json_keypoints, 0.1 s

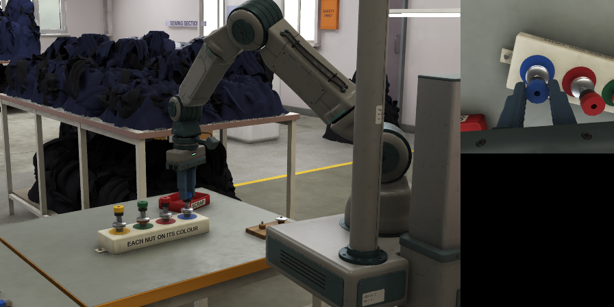R 521 249 924, -1 0 -100, -50 86 0, 25. Base. Camera -987 896 1373, 87 -45 -21, -46 -89 0
{"arm": {"points": [521.5, 249.3, 1043.6, 532.2, 229.5, 923.6, 509.6, 268.1, 923.6]}, "base": [0.0, 0.0, 0.000]}

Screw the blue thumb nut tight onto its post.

{"arm": {"points": [520.6, 250.0, 1043.5, 534.1, 225.4, 923.5, 506.0, 273.5, 923.5]}}
